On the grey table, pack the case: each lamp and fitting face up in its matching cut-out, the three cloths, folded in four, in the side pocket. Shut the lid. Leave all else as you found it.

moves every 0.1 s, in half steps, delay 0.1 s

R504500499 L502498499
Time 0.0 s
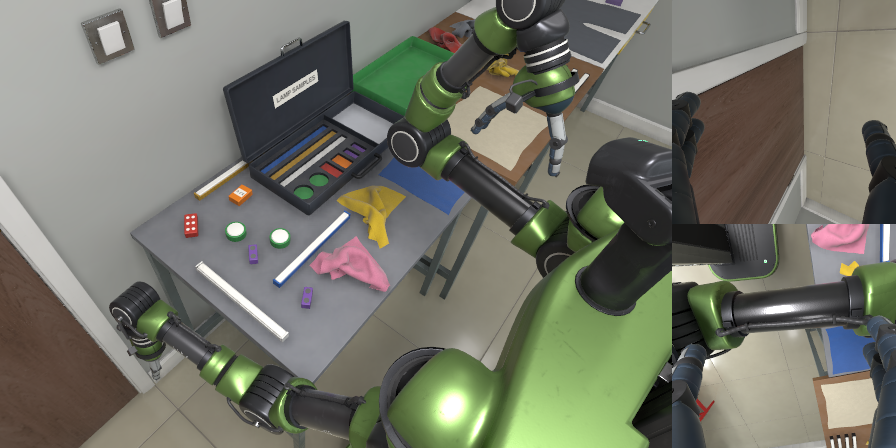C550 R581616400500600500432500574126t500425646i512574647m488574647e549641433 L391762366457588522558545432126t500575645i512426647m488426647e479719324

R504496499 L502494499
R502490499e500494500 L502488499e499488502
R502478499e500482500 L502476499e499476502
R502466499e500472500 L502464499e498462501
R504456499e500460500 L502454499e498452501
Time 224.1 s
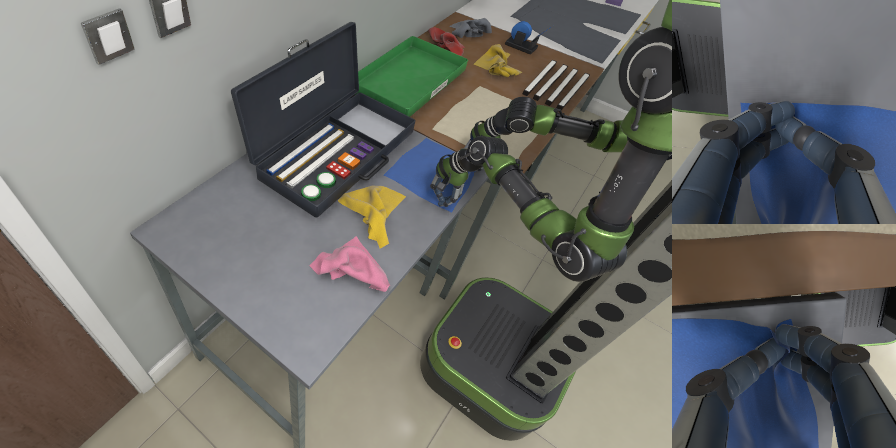C550 R621732514502600498578498438000t500492645i512502646m488503646e716668478 L589730473502600498422503562000t500502644i512500646m488500646e633669383

L500492500
Lt500502501i500498500m500497500
Lt500503501i500496500m500496500
Li500497500m500497500
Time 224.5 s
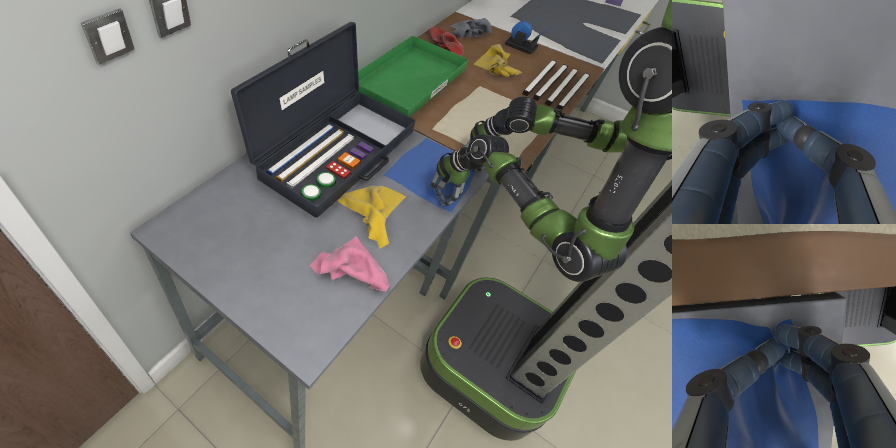C550 R621732514502600498578498438000t500492645i512502646m488503646e716668478 L589729473502600498422503563000t500504645i512497646m488497646e633669383

Lt500500499
Lt500498499i500501499m500501499
Lt500501500i500499500m500499500
Lt500512501i500488501m500488501
L500500500t500524501i500482501m500479501
L501500502t500523501i500480501m500476501
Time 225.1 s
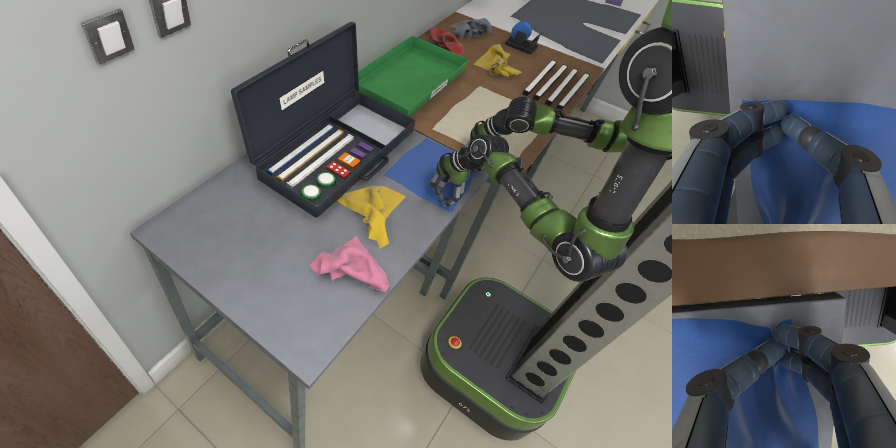C550 R621732514502600498578498438000t500492645i512502646m488503646e716668478 L589729473502600498422503562010t500515645i512487647m488487647e633669383

L499500502t500517500i500482500m500482500
L499500502
L499502502499500498500t500503500m500496499
L499502502i500498500
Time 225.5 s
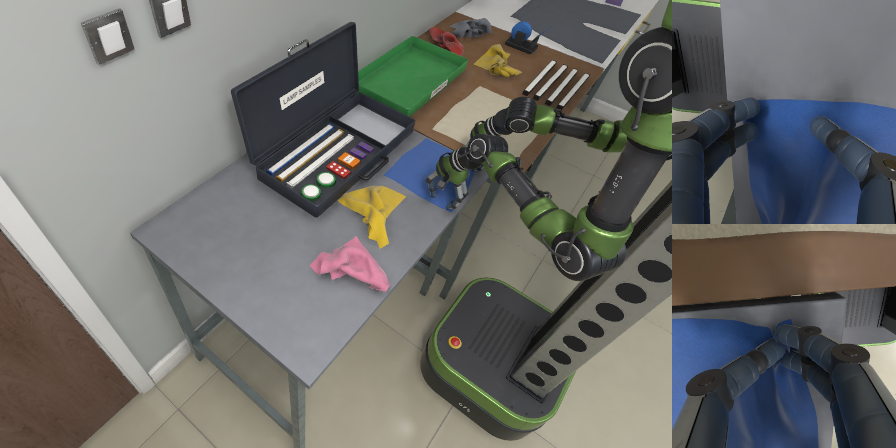C550 R621732514502600498578498438000t500492645i512502646m488503646e716668478 L589730474502600498422503563044t500531645i512471647m488470647e633669384

L499500504
L499500504498498499500
L499500504
L497500503
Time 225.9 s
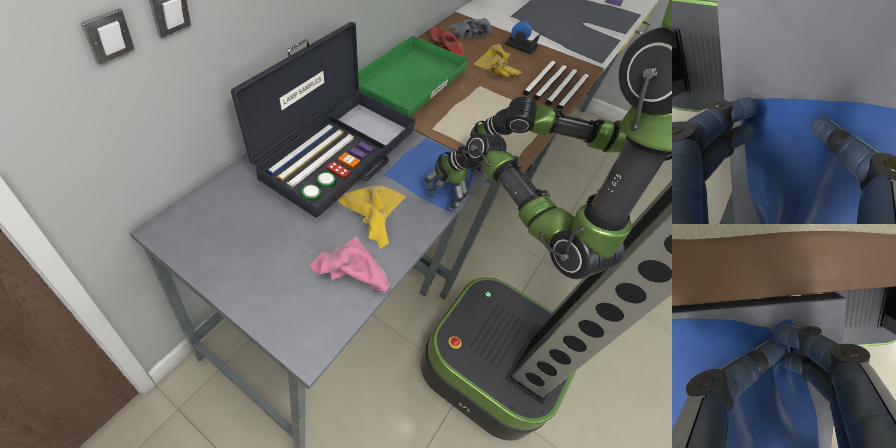C550 R621732514502600498578498438000t500492645i512502646m488503646e716668478 L588730475503600497422504562044t500531645i512470647m488470646e633669385

L499500502
L499500502
hold
L501500502
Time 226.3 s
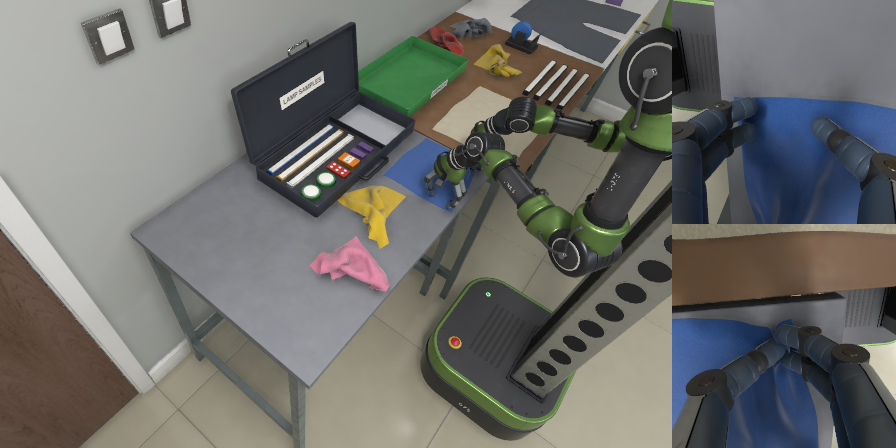C550 R621732514502600498578498438000t500492645i512502646m488503646e716668478 L588730475503600497421505562044t500531645i512470647m488470646e632669386

hold
L500500500
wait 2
L502500501
L507502502
L509504504499502498500
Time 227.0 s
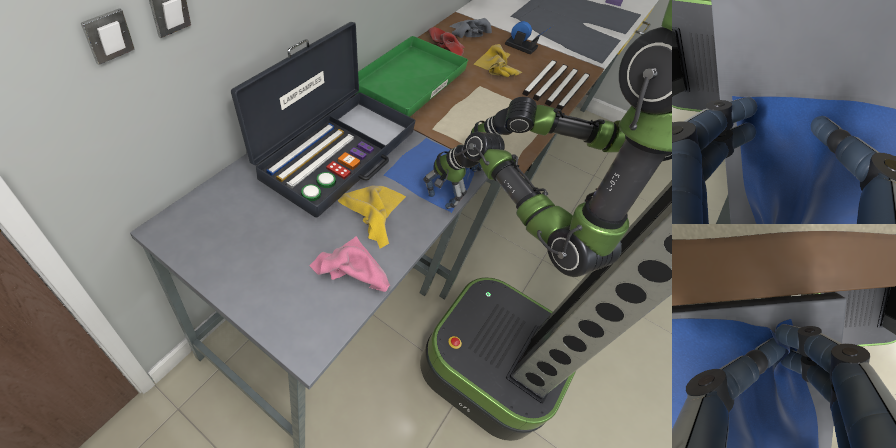C550 R621732514502600498578498438000t500492645i512502646m488503646e716668478 L588730475503600497421505562044t500531645i512470647m488470646e632669386

L511506503
L511508503
L509510502
L506508500
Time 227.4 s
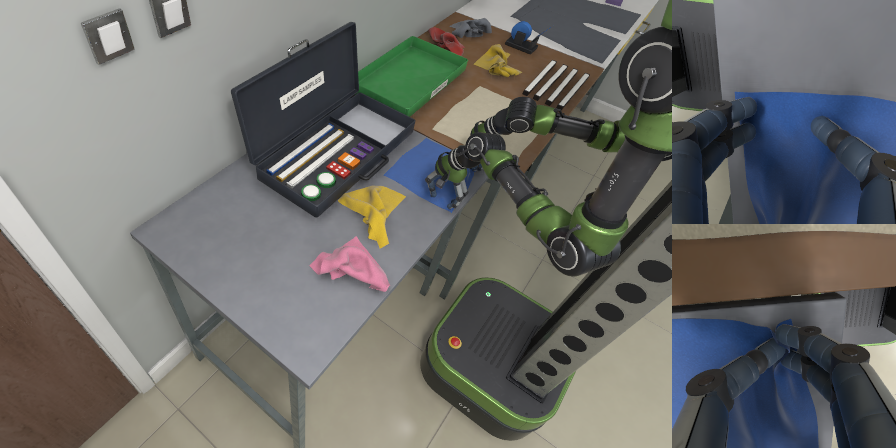C550 R621732514502600498578498438000t500492645i512502646m488503646e716668478 L590731476504600497422505562044t500531645i512470647m488470646e632669387

L504508499
hold
hold
Lt500497501i500504500m500504501
Lt500496501i500505500
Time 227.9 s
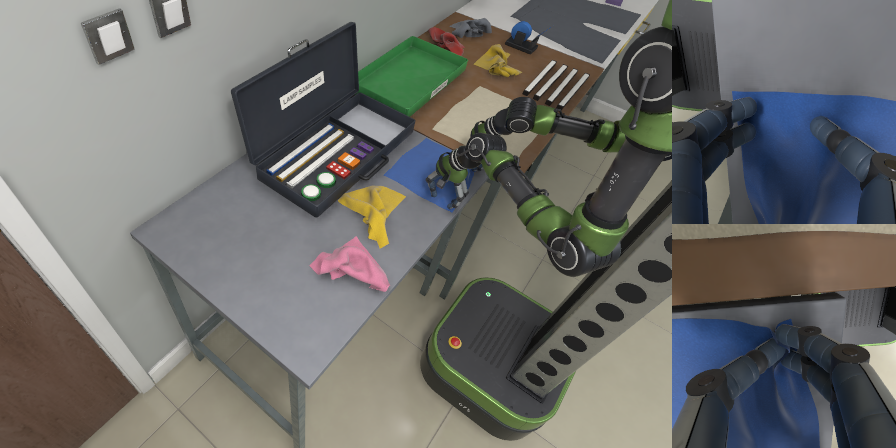C550 R621732514502600499578498438000t500492645i512502646m488503646e716668478 L590732476503600497422504562043t500530645i512470647m488470646e632669386

L503506497499500498500i500505500m500505500
Lt500495500i500505500m500506500
Lt500495500i500505500m500506500
Lt500495500i500505500m500505500
